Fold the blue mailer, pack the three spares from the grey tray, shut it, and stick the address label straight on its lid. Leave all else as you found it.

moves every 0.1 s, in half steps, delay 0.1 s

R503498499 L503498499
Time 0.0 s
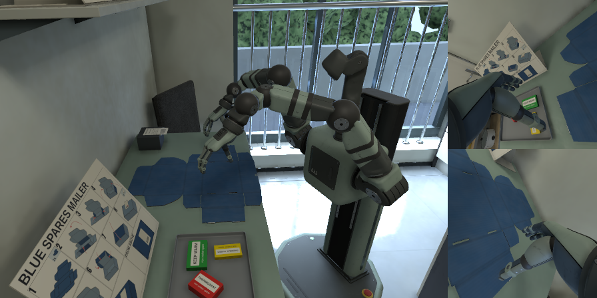C528 R487642554501600500410501457081t513490603i518589604m503590605r489590602e549572524 L489615443500600500590500543080t513510603i518411604m503411605r489410602e580579444

R503496499 L503496499
R503488499e498492499 L503490499e497492501
R503478499e498480499 L503480499e498480499
R503470499e497470501 L504470498e498472499
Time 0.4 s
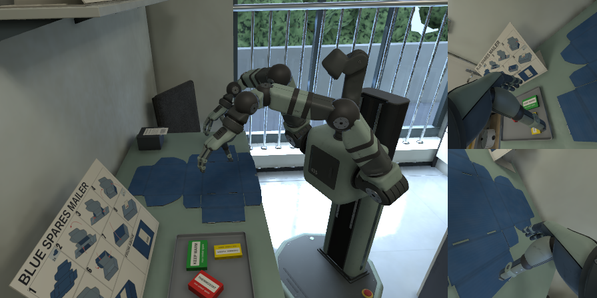C528 R487641554501600500410501457081t513490603i518589604m503590605r489590602e549572524 L489614443500600500590500543080t513510603i518411604m503411605r489410602e580578444

R503462499e497464501 L504462498e498466499
R503454499e500460500 L503454499e496462502
R503446499e503456499 L503446499e496460507
R503448499e503458499 L503450499e497460505
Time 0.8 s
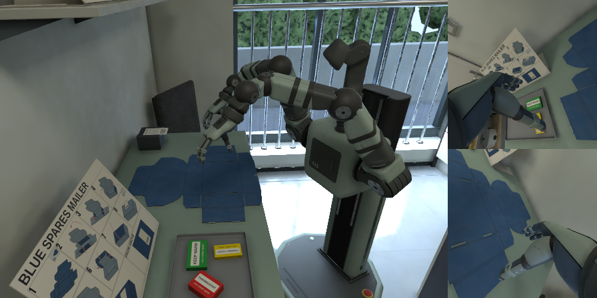C528 R488632554501600500410501457081t513490603i518589604m503590605r489590602e549564524 L489605443500600500590500543080t513510603i518411604m503411605r489410602e580571444

R503454499e498458499 L503456499e497460501
R502454497e498458499 L503456499e497460501
R502454497e498458499 L504454498e497460501
R503458499e497460501 L504458498e498460499
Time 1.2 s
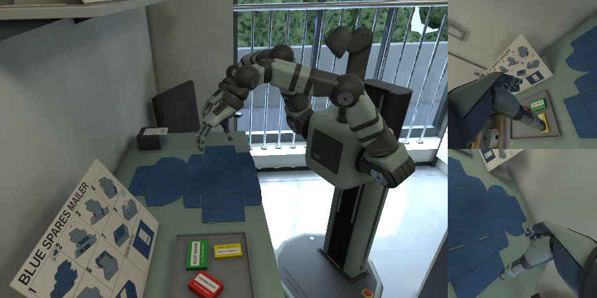C528 R487622554501600500410501457081t513490603i518589604m503590605r489590602e550554524 L489595443500600500590500543080t513510603i518411604m503411605r489410602e580562445

R503458499e497460501 L503458499e498460499
R503456499e497458501 L503456499e497460501
R503458499e497458501 L504458500e496460500
R503456499e497458501 L504456498e496460500
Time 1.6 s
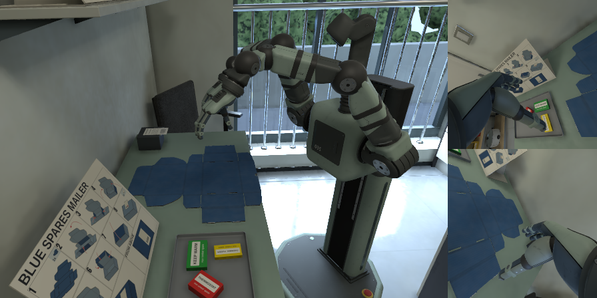C528 R487613554501600500410501457081t513490603i518589604m503590605r489590602e550545524 L489586443500600500590500543080t513510603i518411604m503411605r489410602e580553445

R503454499e498458499 L504454498e497460501
R503456499e498458499 L503458499e497460501
R503456499e497458501 L503458499e497460501
R503456499e497458501 L504456498e497458501
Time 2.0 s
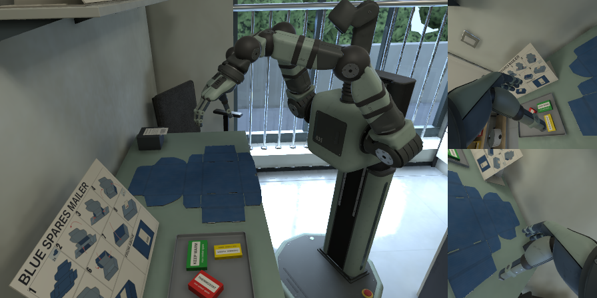C528 R487604554501600500410501457081t513490603i518589604m503590605r489590602e550536524 L489577443500600500590500543080t513510603i518411604m503411605r489410602e580543445

R503456499e498460499 L504456498e498460499
R504458498e498460499 L504458500e497460501
R504456498e498460499 L503458499e497460501
R503454499e497458501 L503456499e497460501
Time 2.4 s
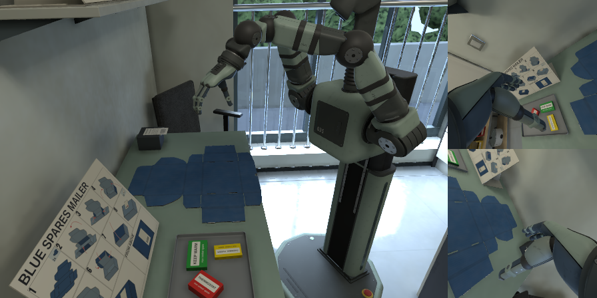C528 R487594554501600500410501457081t513490603i518589604m503590605r489590602e550527524 L489567443500600500590500543080t513510603i518411604m503411605r489410602e580534445

R503458499e497458501 L504458498e497460498
R503458499e497458501 L506458499e497460498
R503456499e497460501 L504458498e497460501
R503460499e496460500 L503460499e497460501
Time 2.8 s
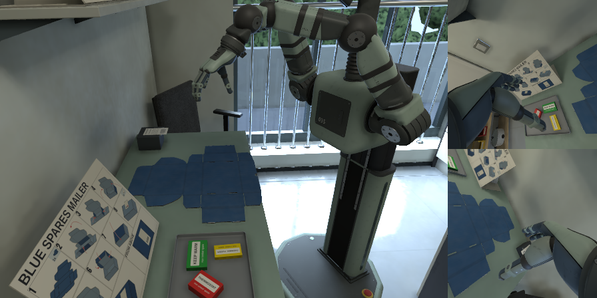C528 R487585554501600500410501457081t513490603i518589604m503590605r489590602e550518525 L489558443500600500590500543080t513510603i518411604m503411605r489410602e580525445

R504468498e491462499 L503468499e497458493
R504478498e492472497 L503478499e497470493
R503488499 L504490498
hold
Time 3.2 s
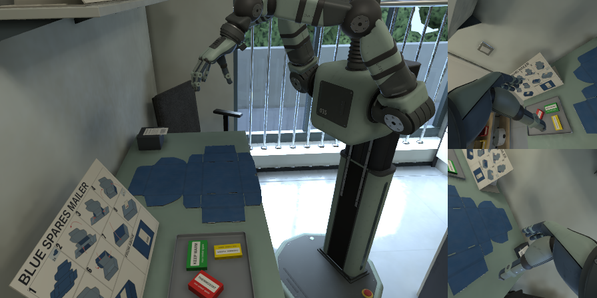C528 R487580554501600500410501457081t513490603i518589604m503590605r489590602e549510524 L489553443500600500590500543080t513510603i518411604m503411605r489410602e580516444

hold
hold
hold
B499500499
B496498490
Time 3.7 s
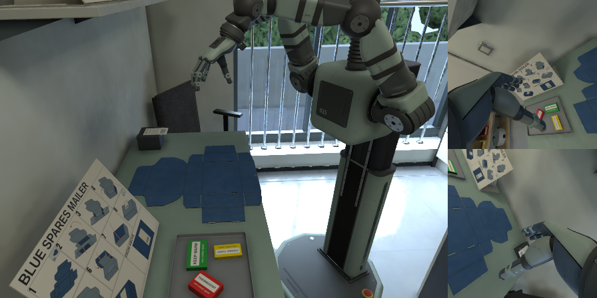C528 R487580554501600500410501457081t513490603i518589604m503590605r489590602e549510524 L489553443500600500590500543080t513510603i518411604m503411605r489410602e580516444

B490494475
B483491458
B476488445
B473487436
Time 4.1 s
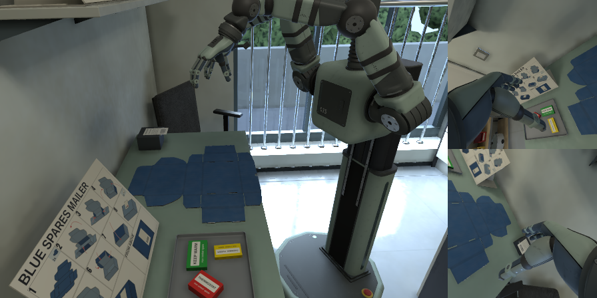C528 R494579565501600500407501463081t513490603i518589604m503590605r489590602e554510533 L488553454500600501593500537080t513510603i518411604m503411605r489410602e579516450

B471486432
B471486431
B473487437
B477489446
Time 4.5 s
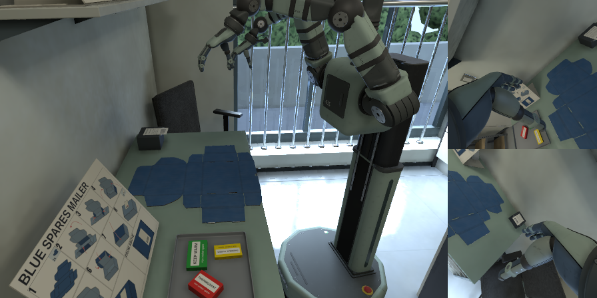C528 R519580600501600499402501482081t513490603i518589604m503590605r489590602e571509555 L492552493500600500598500518080t513510603i518411604m503411605r489410602e580516469

B483492458
B490495474
hold
L497502493
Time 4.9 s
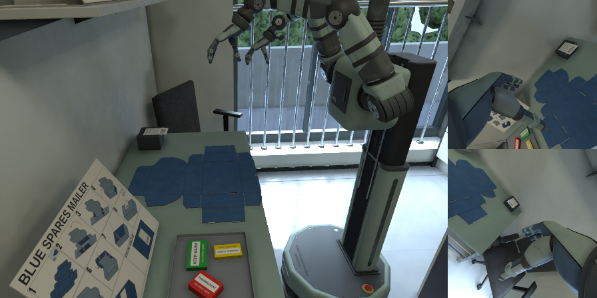C528 R539579618500600499400500495081t513490603i518589604m503590605r489590602e584510566 L498552515500600500600500505080t513510603i518411604m503411605r489410602e581516480

hold
hold
hold
R508498503 L505534477500500500500
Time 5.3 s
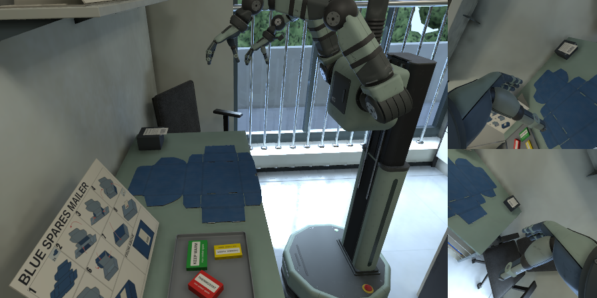C528 R538580617501600500400501495081t513490603i518589604m503590605r489590602e584510566 L497553514500600501600500505080t513510603i518411604m503411605r489410602e581516480

R500504496 L498574451499500497500
R476528468501500498500 L492594435
R452556445 L491592437501500498500
R442572439501500498500 L491592440502500497500
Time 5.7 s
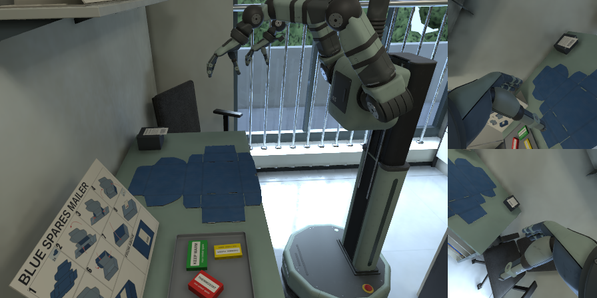C528 R537582616501600499400501495081t513490603i518589604m503590605r489590602e582511565 L497565507501600500600499505080t513510603i518411604m503411605r489410602e578516469

R444572442499500497500 L495590445
R448572445499500497500 L497588446499502497500
R450572444 L498586444
R447572442501500498500e465536470 L497588443499500497500
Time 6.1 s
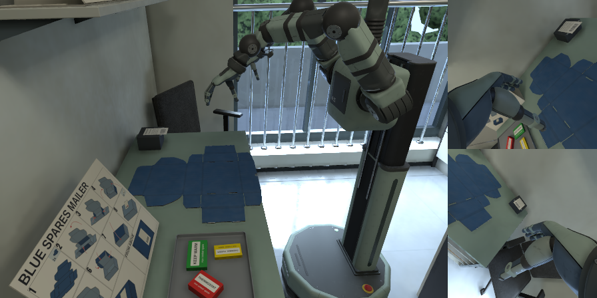C528 R524598603504600500400504495081t513490603i518589604m503590605r489590602e571518557 L494585494503600501600497504080t513510603i518411604m503411605r489410602e573520456

R445570441e479522484 L495590442
R444570440499500497500e485514497 L494590443499500497500
R445570441e481516507 L495588445
R446572444501502498500e476522508 L495588445499500497500
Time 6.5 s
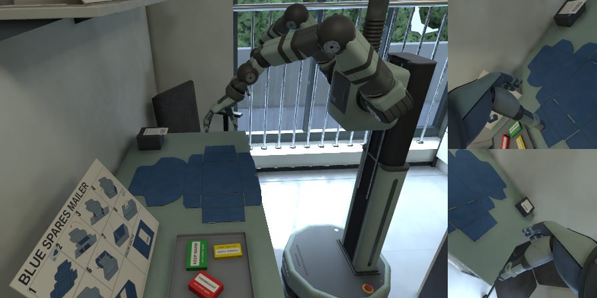C528 R512614590506600500400506495081t513490603i518589604m503590605r489590602e566524553 L493605482505600500600495504080t513510603i518411604m503411605r489410602e568527447

R444572442501502498500e470530509 L497590443500500496500
R445570441e463540502 L494588443
R445570441501500498500e458552494 L494590443501500498500
R444572442501500498500e458556499 L495590445
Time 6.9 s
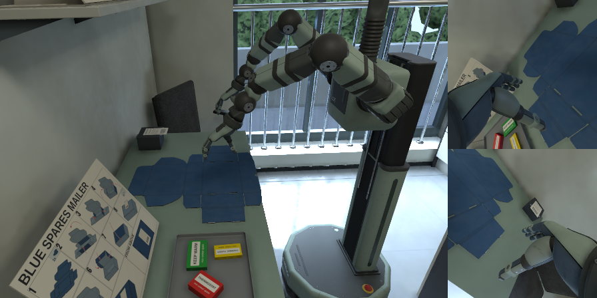C528 R500630578508600500400508496081t513490603i518589604m503590605r489590602e560529554 L492625470508600500600492504080t513510603i518411604m503411605r489410602e562536439

R446572444499500497500e460562500 L494588446499502497500
R447572454 L487586454
R448574462 L482588462
R449576472500500500500 L471584474500500500500
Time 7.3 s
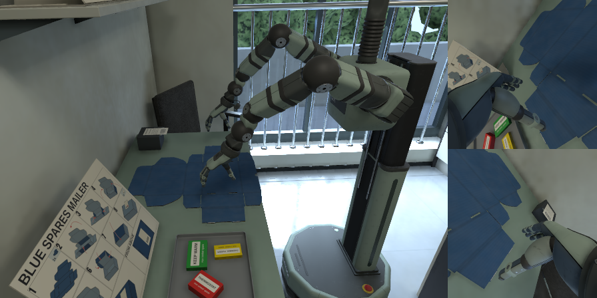C528 R488646566510599500401510496081t513490603i518589604m503590605r489590602e551542554 L489644459510600500599490503080t513510603i518411604m503411605r489410602e557548434

R455570485 L467574485
R474544495 L479544496
hold
hold
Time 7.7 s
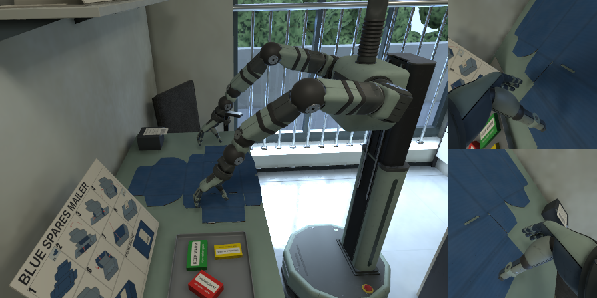C528 R479660562511599500401511496081t513490603i518589604m503590605r489590602e545557555 L483660455511599500599489503080t513510603i518411604m503411605r489410602e552561436

R504494500
L503498499
hold
hold
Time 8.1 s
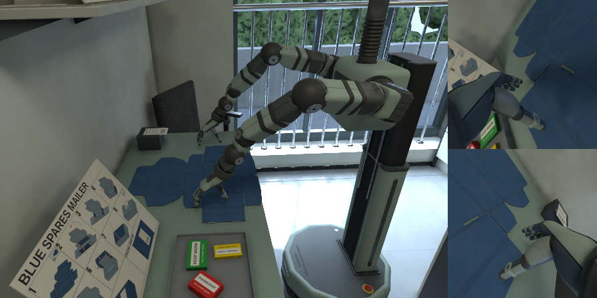C528 R479660562510599500401510496081t513490603i518589604m503590605r489590602e545557555 L484659454510600500599490503080t513510603i518411604m503411605r489410602e552561436

R503516502
R506534502 L503500499
R506540502 L499520497
R504534500 L497540498
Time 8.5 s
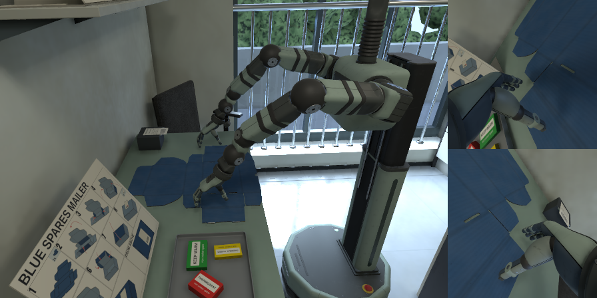C528 R479664562510599500401510496081t513490603i518589604m503590605r489590602e545560555 L483660454510600500599490503080t513510603i518411604m503411605r489410602e552561436

R503530499 L500542500
R503522499 L503530499
R504512500 L504516500
hold
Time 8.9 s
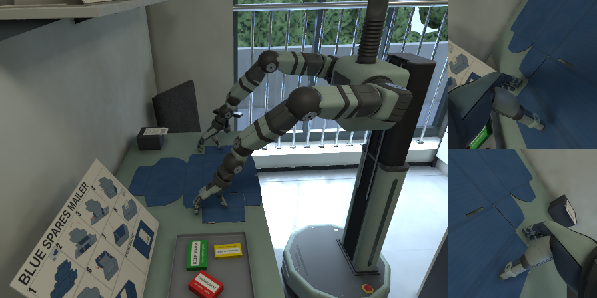C528 R479669562509600500401509496081t513490603i518589604m503588605r489590602e544565556 L483668454510599500599490503080t513510603i518411604m503411605r489410602e551567438

L502504501
hold
R506508502m500501501 L503502499
R516504501 L513500501
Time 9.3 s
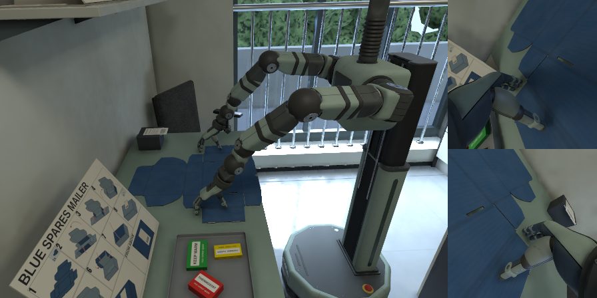C528 R479670562508600500400508496081t513490603i518589604m504589605r489590602e543565556 L483668454509600500600491503080t513510603i518411604m503410605r489410602e551568438

R528500501 L525498502e507492485
R541500503 L539498502m500502501e509490479
R551500502500500496500 L549498501
R558500502m499495502 L557498501m500503501
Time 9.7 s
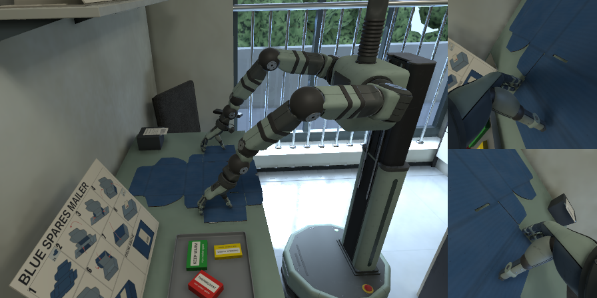C528 R484669563509600500400509496081t513490603i518589604m504593605r489590602e544562554 L488668454509600500600491503080t513510603i518411604m503409605r489410602e552566435

R563502503 L562498504
R567502503m500495501e505478503 L564498504
R572502504m500495501e505478508 L567498503501498498500
R569502504m500494501e505482503 L566498505
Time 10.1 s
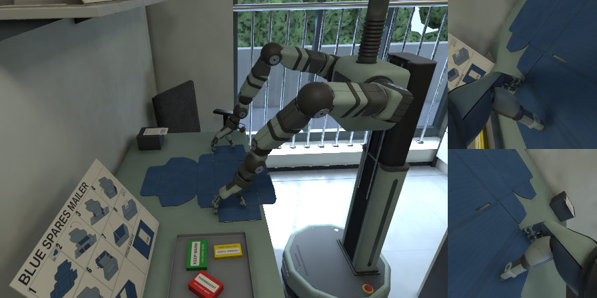C528 R497669563509600501400509496081t513490603i518590604m503591605r489590602e546557553 L501668455510600500599490504080t513510603i518411604m503410606r489410602e555562430

R566504505 L563498505
R558504502 L553498503
R548502503m500495500 L542498501
R528494501 L522490502
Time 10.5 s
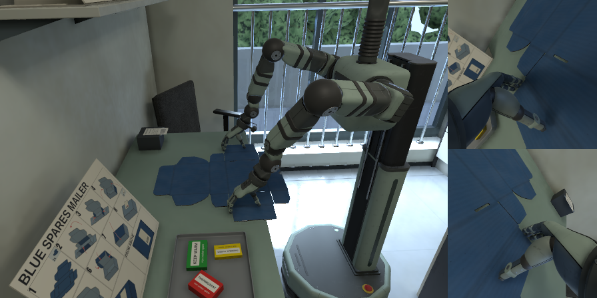C528 R509669564509600501400509496081t513490603i518589604m503590606r489590602e547553553 L513668455510600501599490504080t513510603i518411604m503411606r489410602e558559426

R509484501m501496500e504482517 L505480503
R503464499m501500500e510462525 L502462501m500499500
R506450502m500503500 L504450500
R507462500 L506462502
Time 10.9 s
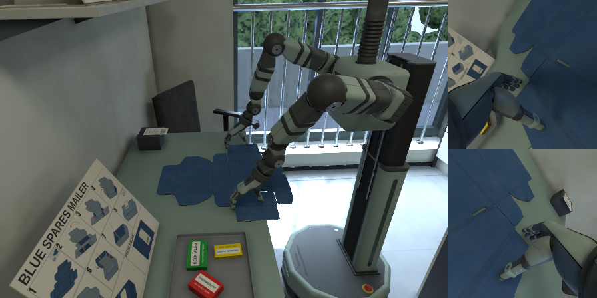C528 R511664564510599500401510496081t513489603i518589604m504586606r489590602e548548555 L515662456510599501599490504080t513510603i518411604m503411606r489410602e560555425

R506486502m500503500
R502498501
hold
hold
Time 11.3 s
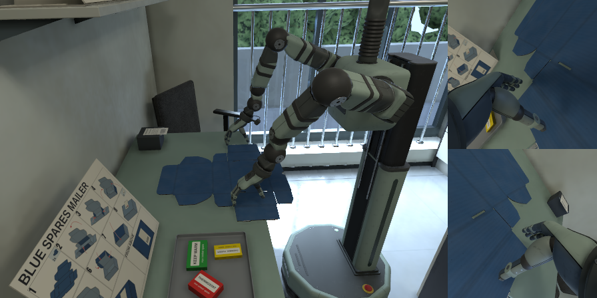C528 R512661564511599501401511496081t513489603i518589604m503590606r489590602e550544556 L515659456510599501599490504080t513510603i518411604m503410606r489410602e561552424

hold
R504496500 L504496500
L504496500
hold
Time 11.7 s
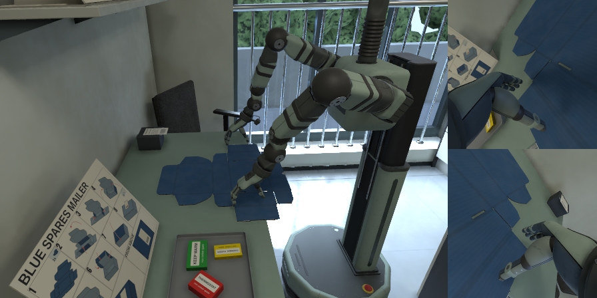C528 R512661564511599501401511496081t513489603i518589604m504590606r489590602e550544556 L515659456510599501599490504080t513510603i518411604m503410606r489410602e561552424

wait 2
Li499500500m500505500r500501500
Li498500500m500526495r500517501
Li496500500m501547478r501544490
Li496500500m502545463r502554465
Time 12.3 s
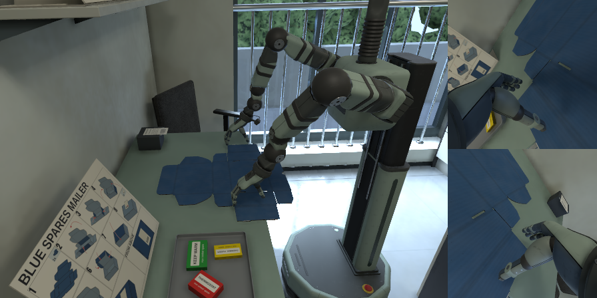C528 R512661564511599501401511496081t513489603i518589604m504590606r489590602e550544556 L515659456510599501599490504080t513510603i517411604m503418605r489413603e562552424

Lm501528465r502539456
Lm500509479
Lm501502493r501502485
Lm500501495r500501494
